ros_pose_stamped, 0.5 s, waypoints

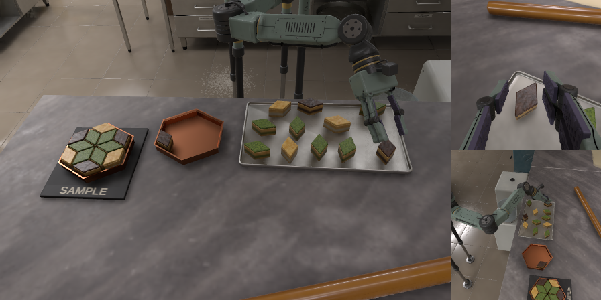R 946 77 937, 78 13 -61, 17 -99 0, 47. Camera 1503 -343 1541, -69 5 -72, 15 99 -7
pose: {position: {x: 0.9460, y: 0.0766, z: 0.9366}, orientation: {x: -0.895, y: -0.078, z: -0.438, w: 0.036}}
gripper: {position: 0.0471}

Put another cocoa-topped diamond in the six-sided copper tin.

pose: {position: {x: 0.9459, y: 0.0747, z: 0.9106}, orientation: {x: -0.896, y: -0.078, z: -0.436, w: 0.036}}
